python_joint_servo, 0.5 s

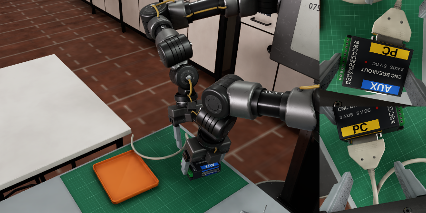R joints 73 40 -85 116 -70 -14 85, 462 -165 81, 9 33 -94, 97 -26 0, 67. L joints 85 -2 -101 77 -65 4 65, 501 -71 78, -7 -25 -97, -97 26 0, 94. Torso joints 709. Base. Camera 984 419 752, -47 -67 -57, -82 58 -1
right.servo_j([1.268, 0.704, -1.479, 2.029, -1.217, -0.242, 1.485])
right.gripper.move(0.067)
left.servo_j([1.479, -0.032, -1.757, 1.350, -1.140, 0.063, 1.128])
left.gripper.move(0.094)
torso.move(0.709)
base.move(0.000, 0.000, 0.000)

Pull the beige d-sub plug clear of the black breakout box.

right.servo_j([1.270, 0.669, -1.479, 2.012, -1.223, -0.249, 1.502])
right.gripper.move(0.076)
left.servo_j([1.479, -0.029, -1.755, 1.352, -1.139, 0.064, 1.127])
left.gripper.move(0.083)
